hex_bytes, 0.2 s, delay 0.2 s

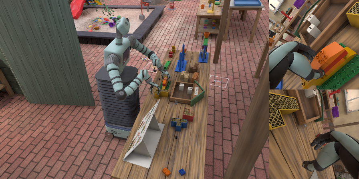R 102 1080 1388, -6 91 -40, 99 0 -14, 42, tips 13 12 104, 20 67 105, 5 67 105. L 235 1130 1679, 0 100 0, -94 0 34, 29, tips 12 -17 104, 20 -59 105, 5 -59 104. Base. Camera 1946, -4 59 80, 100 7 0

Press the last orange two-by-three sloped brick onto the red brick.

8007FC7FD8008008007A18008008008008008008008008008078046B580080080082D80085E8028027858037FF795802800800800
